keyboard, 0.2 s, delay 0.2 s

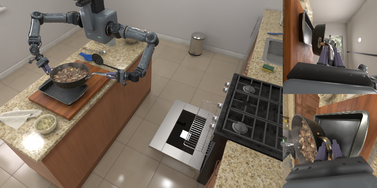R -781 1024 1256, 50 69 -52, -80 60 4, 20. L -275 974 1155, -100 -9 0, 9 -98 16, 17. Base. Camera 2130, -1 72 70, 100 2 0

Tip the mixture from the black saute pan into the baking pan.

R> a14 r15 s31 k7 e2 j3 x20 L> a16 r11 s41 k7 e2 j2 x16
